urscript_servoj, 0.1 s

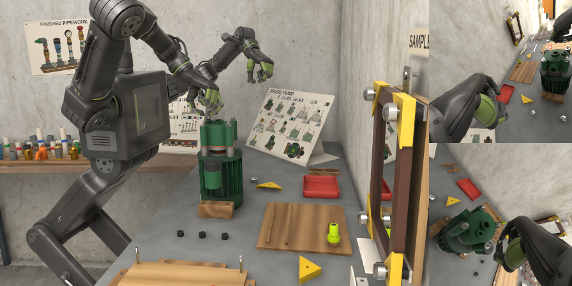R joints 139 22 -96 133 96 -85 93, 311 -47 286, 6 -23 -97, 98 20 1, 2, tips 18 34 106, 18 58 108, 6 45 62, -10 42 56, -22 42 51. L joints 117 86 -82 114 119 -75 4, 371 298 337, 0 -26 -97, -82 55 -15, 8, tips 18 -30 106, 18 -64 108, 6 -44 74, -10 -40 66, -22 -39 60. Torso joints 324. Base. Camera 724 -1034 487, -36 90 -25, 93 36 -5
servoj([2.4327, 0.3856, -1.6776, 2.3190, 1.6826, -1.4899, 1.6150]) # right
rq_move(249) # right
set_thumb([0.018, 0.034, 0.106]) # right
set_index([0.018, 0.058, 0.108]) # right
set_middle([0.006, 0.045, 0.062]) # right
set_ring([-0.010, 0.042, 0.056]) # right
set_little([-0.022, 0.042, 0.051]) # right
servoj([2.0503, 1.5055, -1.4350, 1.9939, 2.0705, -1.3119, 0.0683]) # left
rq_move(233) # left
set_thumb([0.018, -0.030, 0.106]) # left
set_index([0.018, -0.064, 0.108]) # left
set_middle([0.006, -0.044, 0.074]) # left
set_ring([-0.010, -0.040, 0.066]) # left
set_little([-0.022, -0.039, 0.060]) # left
set_torso([0.324])
set_base([0.000, 0.000, 0.0000])

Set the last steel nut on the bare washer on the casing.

servoj([2.4334, 0.3296, -1.6734, 2.3344, 1.6990, -1.4959, 1.7023]) # right
rq_move(254) # right
set_thumb([0.018, 0.040, 0.104]) # right
set_index([0.019, 0.052, 0.105]) # right
set_ring([-0.011, 0.042, 0.056]) # right
set_little([-0.021, 0.042, 0.052]) # right
servoj([2.0508, 1.5032, -1.4348, 1.9961, 2.0687, -1.3104, 0.0717]) # left
rq_move(232) # left
set_thumb([0.018, -0.030, 0.107]) # left
set_little([-0.021, -0.039, 0.060]) # left
set_base([0.000, 0.000, 0.0001])
